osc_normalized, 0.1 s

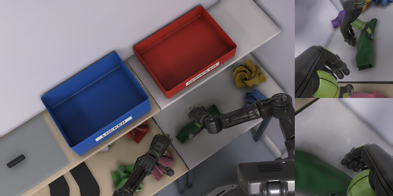R 490 -70 19, 1 0 -100, 100 -2 1, 63, tips 15 8 124, 21 85 125, 4 85 125, -13 86 122, -27 88 109. L 454 120 87, 13 -22 -97, -48 84 -26, 18, tips 15 -30 125, 21 -63 125, 4 -64 125, -13 -63 122, -28 -66 109. Base. Camera -11 321 1932, 36 -13 -92, -55 -83 -10

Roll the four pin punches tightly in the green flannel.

[-0.001, -0.001, 0.013, 0.000, 0.000, 0.000, -0.28, 0.000, 0.000, 0.000, 0.000, 0.000, 0.000, 0.000, 0.000, 0.000, 0.000, 0.000, 0.000, 0.000, 0.000, 0.000, 0.000, 0.000, 0.000, 0.000, 0.000, 0.000, 0.62, 0.000, 0.000, 0.000, 0.000, 0.000, 0.000, 0.000, 0.000, 0.000, 0.000, 0.000, 0.000, 0.000, 0.000, 0.000, 0.000, 0.000, 0.000]
